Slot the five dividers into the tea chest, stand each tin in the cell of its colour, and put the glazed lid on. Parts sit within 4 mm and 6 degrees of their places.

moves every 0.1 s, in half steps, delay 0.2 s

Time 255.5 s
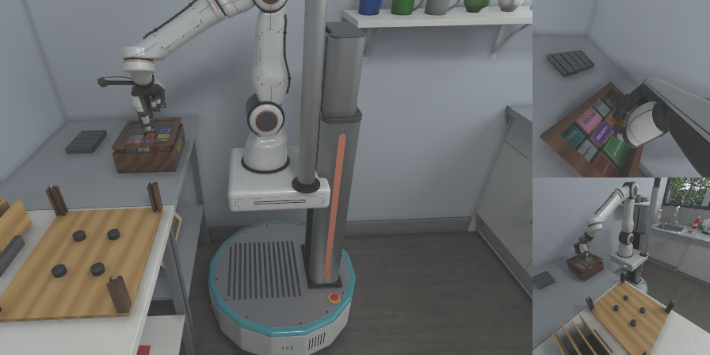C534 R399634539501600500471500596012t521549676i534583679m508583677r486560580l469559573e507527518

hold
hold
R502500500502502502500
R502502498507506505500
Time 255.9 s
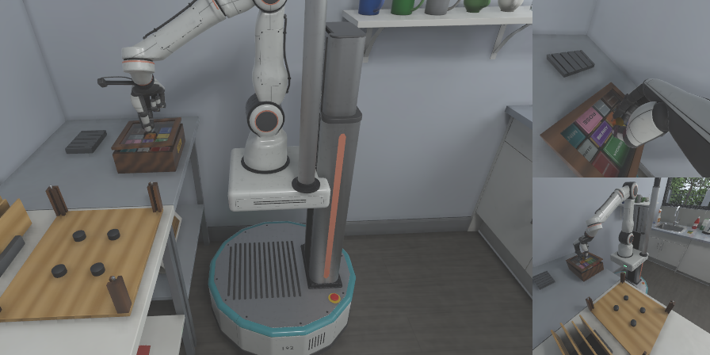C534 R399634539501600500471500596012t521549676i534583679m508583677r485560580l469559573e507527518

R502506498507506505500t504527490i497482493m500488495
R502508500
R502510502
R500508502
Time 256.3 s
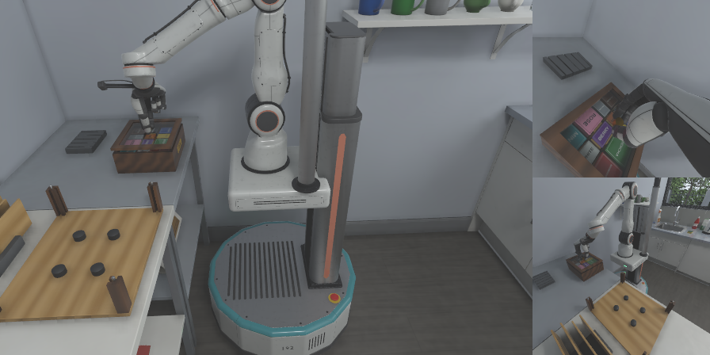C534 R399635539498600504474495596012t522549676i534583679m509583678r485560580l469559573e506527518

R500508502
R500508500
hold
R500500500
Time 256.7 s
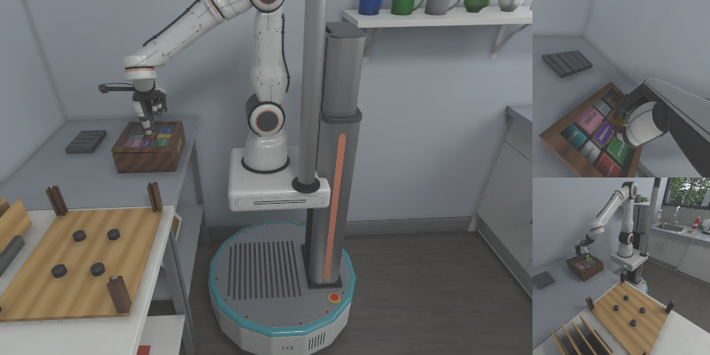C534 R399637539498600504474496596012t522549676i535583679m509582678r485560580l469559573e505527518

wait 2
Rt502518494i497489496m499493497
Rt500504499i499497499m500498499
Rt500499500i500501500m500501500
Rt500499500i500501500m501501500
Rt500498500i500502500m500502500
Rt500498500i500502500m500502500
R500498500t500493500i500508500m500507500r500499502l500499502
Rt500492500i499509499m500510500r501496505l500499505
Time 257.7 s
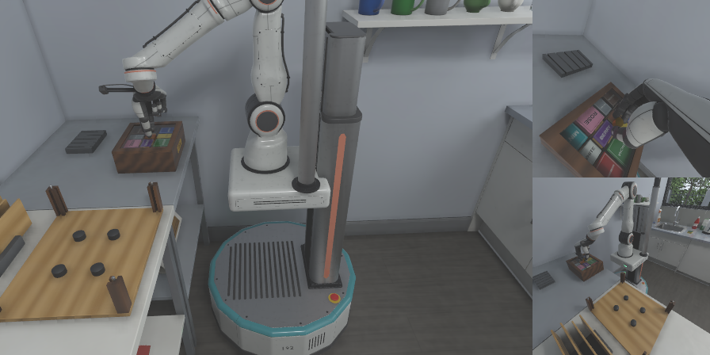C534 R399638539498600504474496596017t522547676i535585679m509585678r485560580l469559573e505527518

Rt500495500i499506499m500508500r500498508l500498504
Rm500503500r500499505l501498507
Rr500500503l501498506
R502488502t500494500i500506500m500505500r500500503l500501504
